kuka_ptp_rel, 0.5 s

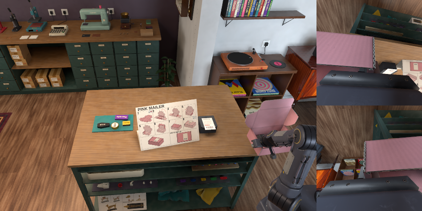R joints -77 40 -67 126 34 15 -13, 438 -107 149, 50 0 -87, 0 100 0, 9. L joints -61 26 -46 127 139 -15 -125, 436 123 149, 50 1 -86, -1 100 0, 9. Torso joints 559. Base. Camera -345 865 1249, 74 -13 -66, -16 -99 1

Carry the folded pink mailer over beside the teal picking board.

R: PTP_REL {A1 -0.01, A2 -0.07, A3 -0.03, A4 0.06, A5 -0.02, A6 -0.04, A7 -0.03}
R: GRIP(7.8)
L: PTP_REL {A1 -0.13, A2 0.01, A3 -0.05, A4 0.02, A5 -0.01, A6 -0.03, A7 0.08}
L: GRIP(8.4)
SET_base({forward 1.0, left 35.7, turn_left -4.46})
